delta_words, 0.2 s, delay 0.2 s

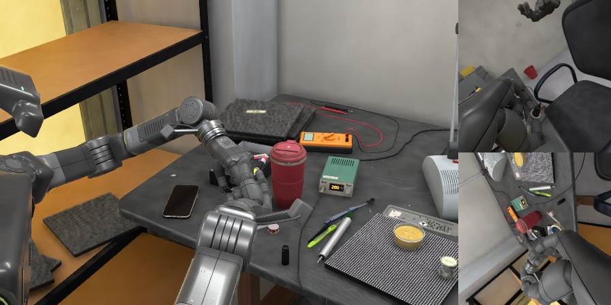R 18 442 777, -6 -35 93, 35 87 35, 33, tips 15 23 124, 24 71 126, 6 71 125, -10 40 66, -22 39 60. L -11 627 981, 15 92 -36, -59 38 71, 5, tips 18 -33 106, 19 -60 108, 6 -45 63, -10 -42 56, -22 -41 51. Camera 1546, -2 46 89, 100 4 0

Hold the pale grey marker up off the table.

R right 0 open 1t500500500i500500500m500500500r499500500l500500500 L left 12 up 46 near 24 tipnear 15 cw 2 tipleft 8 close 5t501492496i502510495m500500500r500500500l501501500
